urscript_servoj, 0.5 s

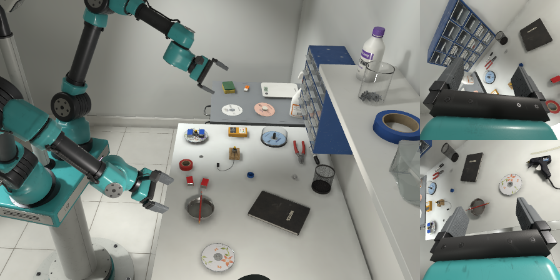R joints 10 19 120 132 13 34, 589 -233 269, 77 26 -59, 11 -96 -27, 94. L joints -6 13 101 94 -10 15, 662 241 449, 91 -6 -42, -38 -56 -74, 94. Camera 914 -1098 1169, -17 79 -60, 98 22 2
servoj([0.1729, 0.3339, 2.1030, 2.3031, 0.2339, 0.5864]) # right
rq_move(0) # right
servoj([-0.1017, 0.2335, 1.7588, 1.6343, -0.1802, 0.2595]) # left
rq_move(0) # left

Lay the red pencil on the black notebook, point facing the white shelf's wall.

servoj([-0.1057, 0.2268, 1.7451, 1.6348, -0.1716, 0.2499]) # left
